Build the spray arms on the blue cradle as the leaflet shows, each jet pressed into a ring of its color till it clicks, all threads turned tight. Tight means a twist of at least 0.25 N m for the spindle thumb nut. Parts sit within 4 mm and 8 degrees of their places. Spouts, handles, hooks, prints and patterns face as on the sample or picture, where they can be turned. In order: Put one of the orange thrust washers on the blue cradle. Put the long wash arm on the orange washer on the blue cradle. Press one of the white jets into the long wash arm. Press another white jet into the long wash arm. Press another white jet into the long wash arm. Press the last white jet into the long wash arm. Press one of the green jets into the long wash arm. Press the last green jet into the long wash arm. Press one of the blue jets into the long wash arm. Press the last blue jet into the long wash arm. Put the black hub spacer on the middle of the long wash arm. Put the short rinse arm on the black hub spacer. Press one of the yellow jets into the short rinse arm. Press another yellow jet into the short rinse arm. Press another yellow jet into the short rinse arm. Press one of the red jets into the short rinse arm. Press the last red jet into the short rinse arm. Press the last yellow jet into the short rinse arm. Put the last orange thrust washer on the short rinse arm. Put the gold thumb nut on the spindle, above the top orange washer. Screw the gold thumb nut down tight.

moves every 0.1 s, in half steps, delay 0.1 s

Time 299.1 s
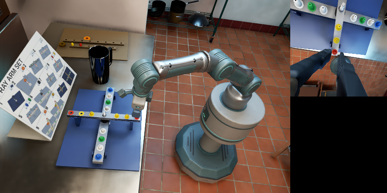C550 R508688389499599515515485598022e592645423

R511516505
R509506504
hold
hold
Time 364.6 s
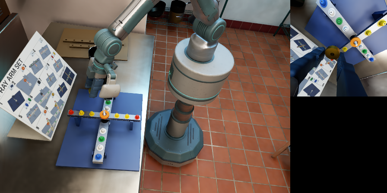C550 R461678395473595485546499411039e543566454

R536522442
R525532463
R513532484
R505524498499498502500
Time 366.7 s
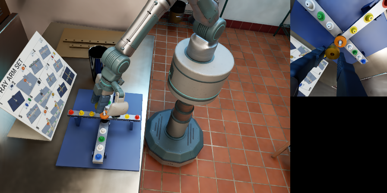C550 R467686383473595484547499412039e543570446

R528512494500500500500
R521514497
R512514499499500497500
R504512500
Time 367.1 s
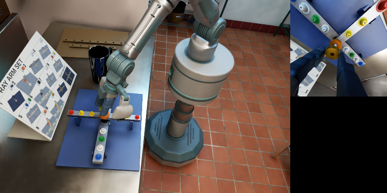C550 R472689382473595484547499412039e545570445

R502506501
hold
hold
hold
hold
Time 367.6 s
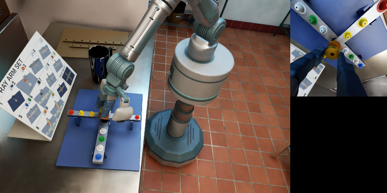C550 R472692382474595484547498412039e544571444

R503508504
R503516504
R502512501
R504502502
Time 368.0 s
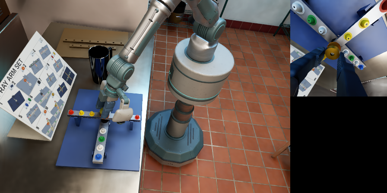C550 R472694382474595484547498412039e543572443

hold
hold
R503502504
R503504504
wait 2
R504504502500500500510
R504504502500500500508
hold
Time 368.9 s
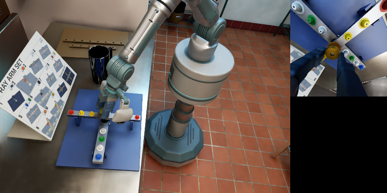C550 R472694382474595484547498412039e543572443

hold
R505496503500490500500
R513494500501470498500
R517494502504446496500
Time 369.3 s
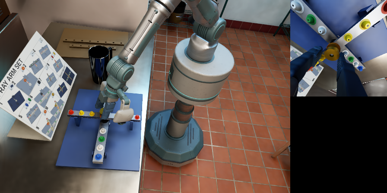C550 R472695382474595484550498413047e543573443

R520496505507428495500
R521498511507414495500
R521500517510400494500
R518500522512390495500
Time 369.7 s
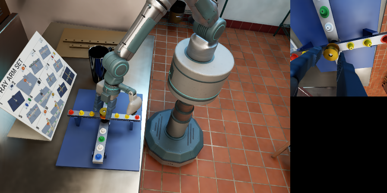C550 R476695383489597478589499454047e541572445

R512500526513388497500
R506498528513388502500
R502498528513388505500
R495500527513388506500
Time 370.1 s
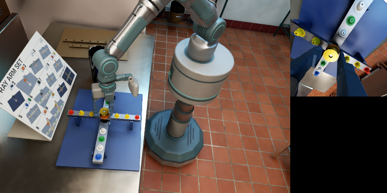C550 R478695388505599486594500534047e536576446

R488500523509388509500
R486500520508388511500
R481498515505394512500
R482496509504404511500
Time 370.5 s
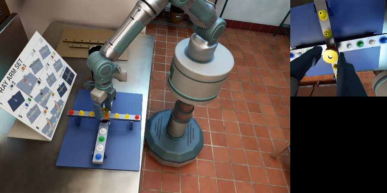C550 R476696392506600496549500587047e534579444

R486496502502424510500
R491498496501448507500
R497498496500474504500
R501498498499492502477
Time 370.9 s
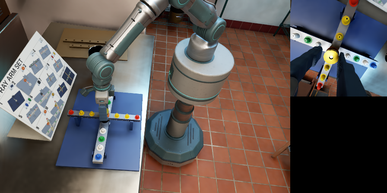C550 R472696392500600500491500600047e534580443

R504496502
hold
hold
hold
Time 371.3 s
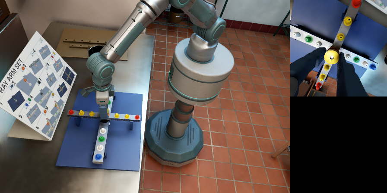C550 R472696392500600500490500599036e535580443

hold
R504496502500506500500
R505496503500526500500
R510496503500548500500
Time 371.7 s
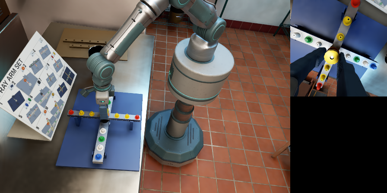C550 R472696392500600500494500600036e535580443

R513496500500574500500
R517496497500594500500
R516496495500606500500
R515496492500610500500
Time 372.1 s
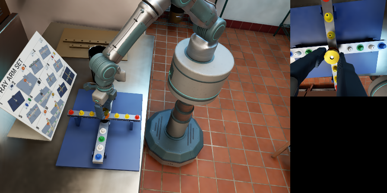C550 R474696392500600500541500591036e536579443

R513496488500612500500
R511496488500614500500
R507496486500614500500
R503496486500612500500
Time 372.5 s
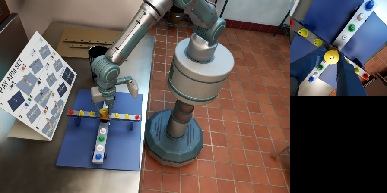C550 R477696388500600500597500523036e537579442

R500496487500612500500
R496496487500614500500
R493498487500614500500
R491498491500614500500
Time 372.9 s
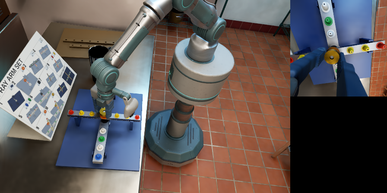C550 R476696385500600500583500444036e537580440

R487496494500612500500
R487496495502612501500
R485498499502614501500
R485496504500614500500
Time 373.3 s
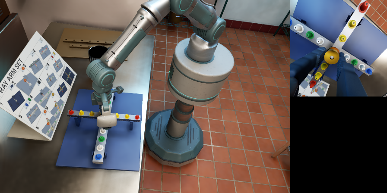C550 R473696383500600500525500403036e535583438

R486496506502612501500
R486496511502612501500
R489496512502612501500
R490496515502612501500
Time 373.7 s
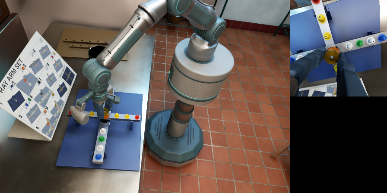C550 R469696384500600499437500423036e533585439

R494496517502614501500
R497496519502612501500
R502496519502606501500
R503496517502596501500
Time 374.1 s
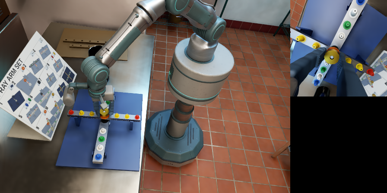C550 R468696387500600499400500493036e532584440

R504496513500578500500
R506496510500554500500
R504496506503526499500
R503496504501508498500
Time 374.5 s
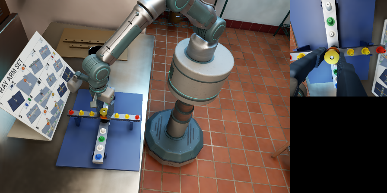C550 R468696389500600499409500542036e533583442

hold
R502496501500500500500
R502496501500500500511
hold
hold
